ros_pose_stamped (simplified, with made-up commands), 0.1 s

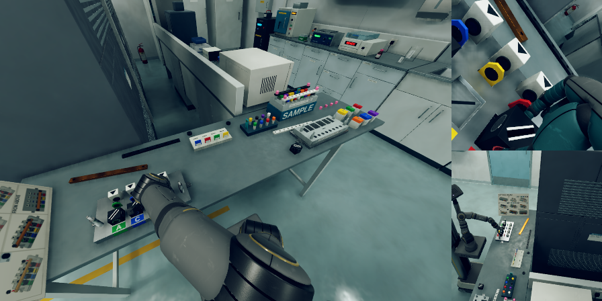R 369 196 61, -2 -10 -100, 100 -1 -2, 22, tips 13 15 104, 12 62 105, 6 38 53. Base. Camera 11 123 584, 62 -32 -72, -45 -89 0
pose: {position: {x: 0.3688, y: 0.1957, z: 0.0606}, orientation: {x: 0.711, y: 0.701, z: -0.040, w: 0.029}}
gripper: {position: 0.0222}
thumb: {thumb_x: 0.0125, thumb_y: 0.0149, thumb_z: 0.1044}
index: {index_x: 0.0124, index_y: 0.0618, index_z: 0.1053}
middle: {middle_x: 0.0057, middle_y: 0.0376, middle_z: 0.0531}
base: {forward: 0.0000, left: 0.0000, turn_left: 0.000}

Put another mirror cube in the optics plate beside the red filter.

pose: {position: {x: 0.3684, y: 0.1953, z: 0.0552}, orientation: {x: 0.711, y: 0.701, z: -0.040, w: 0.029}}
gripper: {position: 0.0072}
thumb: {thumb_x: 0.0136, thumb_y: 0.0317, thumb_z: 0.1011}
index: {index_x: 0.0144, index_y: 0.0453, index_z: 0.1012}
middle: {middle_x: 0.0058, middle_y: 0.0372, middle_z: 0.0534}
base: {forward: 0.0000, left: 0.0001, turn_left: 0.000}
